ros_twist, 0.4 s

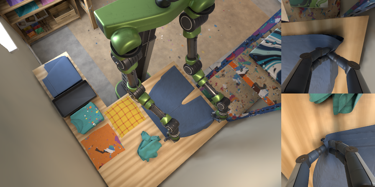R 582 -133 24, 2 0 -100, -100 6 -2, 2, tips 0 -11 146, 12 8 147, -12 8 147. L 664 267 31, 1 1 -100, 99 -11 1, 0, tips 0 9 144, 12 -4 146, -12 -4 145. Base. Camera 453 -452 1399, -21 22 -95, 56 82 7

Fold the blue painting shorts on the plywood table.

right_twist: {linear: {x: -0.021, y: -0.002, z: 0.049}, angular: {x: 0.01, y: -0.10, z: 0.00}}
right_gripper: {position: 0.000}
right_thumb: {thumb_x: 0.000, thumb_y: 0.000, thumb_z: 0.000}
right_index: {index_x: 0.000, index_y: 0.000, index_z: 0.000}
right_middle: {middle_x: 0.000, middle_y: 0.000, middle_z: 0.000}
left_twist: {linear: {x: -0.068, y: -0.003, z: 0.102}, angular: {x: 0.02, y: -0.10, z: -0.03}}
left_gripper: {position: 0.000}
left_thumb: {thumb_x: 0.000, thumb_y: 0.000, thumb_z: 0.000}
left_index: {index_x: 0.000, index_y: 0.000, index_z: 0.000}
left_middle: {middle_x: 0.000, middle_y: 0.000, middle_z: 0.000}
cmd_vel: {linear: {x: 0.000, y: 0.000}, angular: {z: 0.000}}
